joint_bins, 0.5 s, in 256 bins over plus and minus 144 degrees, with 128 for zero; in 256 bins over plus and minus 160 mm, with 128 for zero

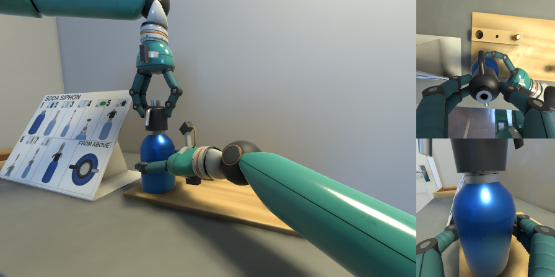R joints 67 0 -41 72 64 -27 57, 512 312 78, 26 95 -17, 96 -27 0, 72, tips 0 -45 145, 12 43 146, -12 45 146. L joints 107 79 -68 95 -77 100 -44, 511 307 204, -1 1 -100, 7 -100 -1, 42, tips 0 29 145, 12 -31 146, -12 -30 146. Torso joints 424. Base. Head 23 8. Camera 187 36 197, 91 39 -15, 39 -92 0

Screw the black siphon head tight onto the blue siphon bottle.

128 128 128 128 128 128 128 115 128 128 128 128 128 128 128 128 128 125 127 132 128 127 130 73 56 128 128 128 128 128 128 128 128 128 128 128 128 128 128 128
